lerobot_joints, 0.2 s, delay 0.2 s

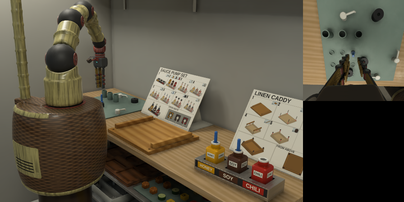R joints -32 49 20 54 -1 57 44, 682 400 135, -1 -2 -100, -21 -98 2, 28. Torso joints 345. Base. Camera -937 -1148 664, 78 56 -28, 58 -82 0
{"j1.pos": -31.6, "j2.pos": 49.1, "j3.pos": 20.5, "j4.pos": 53.9, "j5.pos": -0.5, "j6.pos": 57.2, "j7.pos": 44.3, "grip.pos": 21, "t1.pos": 344.9, "forward.pos": 0.0, "left.pos": 0.0, "turn_left.pos": 0.0}

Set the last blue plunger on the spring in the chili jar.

{"j1.pos": -31.7, "j2.pos": 50.5, "j3.pos": 21.0, "j4.pos": 53.4, "j5.pos": -0.2, "j6.pos": 55.0, "j7.pos": 44.2, "grip.pos": 21, "t1.pos": 345.0, "forward.pos": 0.0, "left.pos": 0.1, "turn_left.pos": 0.0}
